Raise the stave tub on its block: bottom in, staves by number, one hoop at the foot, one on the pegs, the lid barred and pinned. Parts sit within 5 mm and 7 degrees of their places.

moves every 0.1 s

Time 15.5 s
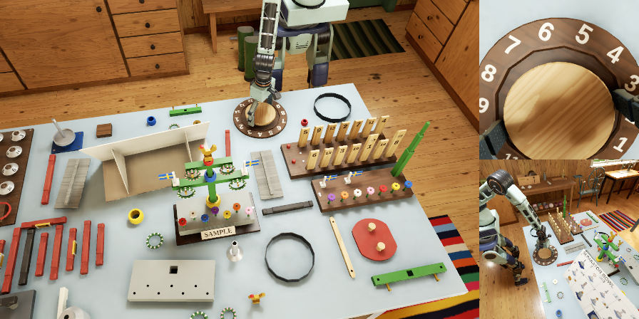C555 R524779508500600500444500417138e534630545

R502484501500501500500
R506469500500503500500
R512458500500506500500
R526455500500513500500
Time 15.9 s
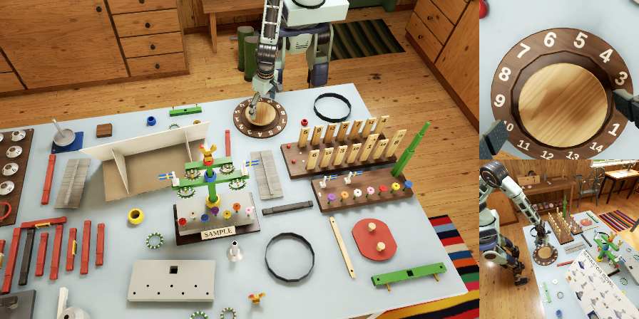C555 R526767508500600500440499420138e538620550

R540460501500519499460
R550472501501524499460
R557483502501528499460
R561492501500529500460
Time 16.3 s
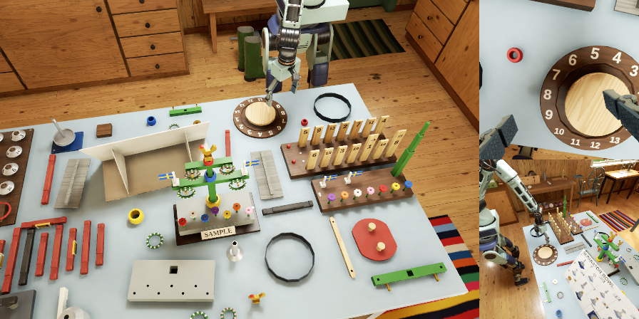C555 R547753509500600500416500446112e556608553

R561495501500530500460
R561497501501530499460
R561497501500530499460
R561497501500530499460
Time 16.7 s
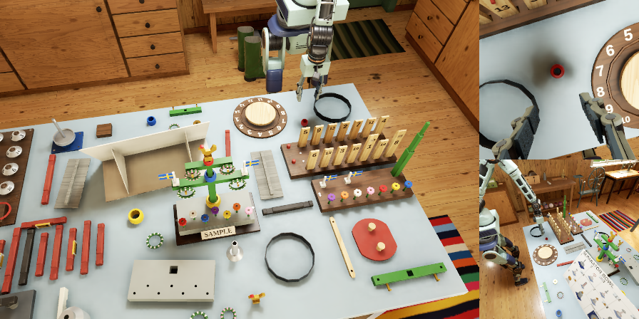C555 R573752509500600500401500489054e577605553

R561497502500530499470
R561497501500530499500
R560499502500530500500
R559506502500529500500
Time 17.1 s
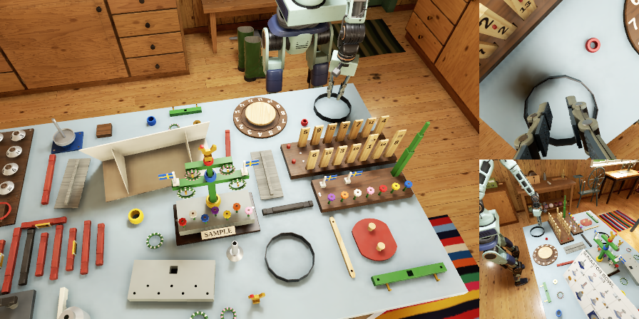C555 R600750510500600500406500534024e598606557

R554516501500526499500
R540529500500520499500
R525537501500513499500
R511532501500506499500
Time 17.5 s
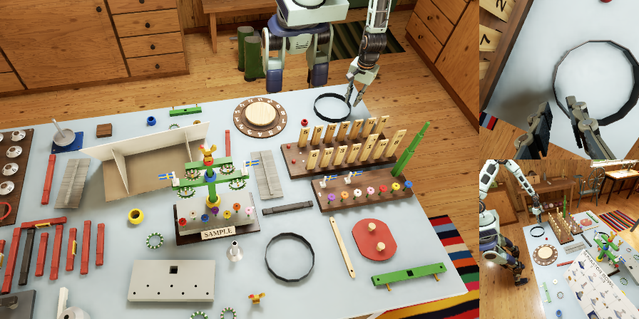C555 R618762511499600500421499561024e613616554

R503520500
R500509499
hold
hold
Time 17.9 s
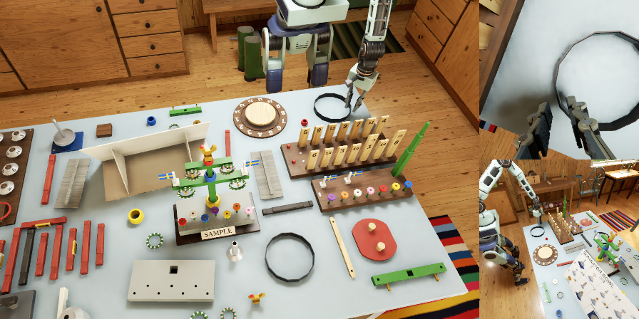C555 R619767510500600500422500562024e614619551

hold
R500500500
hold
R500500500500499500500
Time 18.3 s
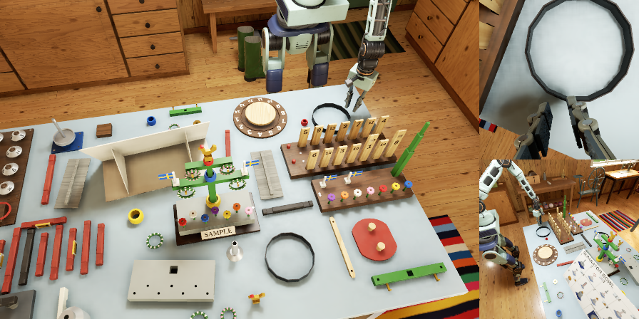C555 R619767511500600500422500562024e613619551

R499500502500491500500
R498500503500481500500
R496500504500474500500
R496500506500470500500
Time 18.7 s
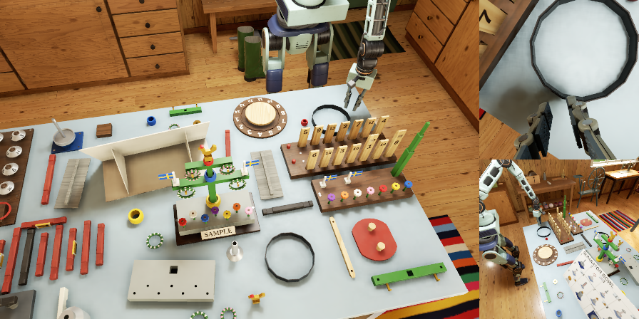C555 R618767512500600500409500541024e610618550

R496500506500469500500
R496500505500469500500
R496500505500469500500
R496500506500469500500
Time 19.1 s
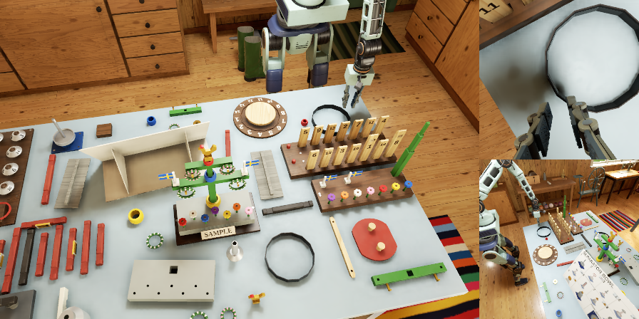C555 R616767514500600500400500494024e605617548

R496500506500469500500
R496500505500469501500
R496500505500472501500
R498500505500476500500
